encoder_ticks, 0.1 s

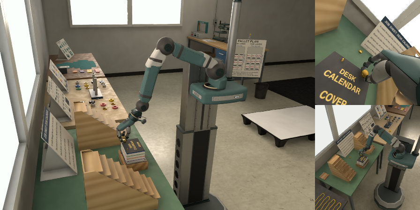R joints 95 59 106 -22 0, 30 -549 963, 0 0 -100, -8 -100 0, 1, tips 3 35 124, 28 57 126, 7 45 70. Torso joints 878. Base. Camera 1361 -820 1750, -87 31 -38, 33 94 2
3125,2719,3257,1798,2051,1,3,35,124,28,57,126,7,45,70,878,0,0,2048

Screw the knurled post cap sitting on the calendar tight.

3125,2719,3256,1799,2051,0,15,43,122,22,49,123,7,45,69,878,0,0,2048
